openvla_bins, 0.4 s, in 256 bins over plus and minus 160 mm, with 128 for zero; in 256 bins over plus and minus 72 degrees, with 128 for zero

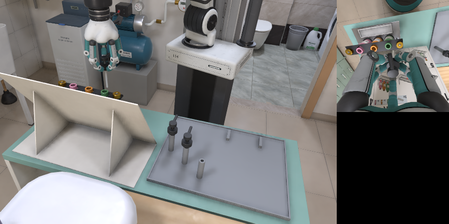R -204 -152 864, -4 81 59, 20 59 -79, 24, tips 0 -20 146, 20 -6 146, 12 16 145, -12 17 145, -19 -6 145. Base. Camera 634, 5 -80 -60

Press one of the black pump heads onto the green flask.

119 132 140 128 128 128 15 128 128 128 128 128 128 128 128 128 128 128 128 128 128 128 128 128 128
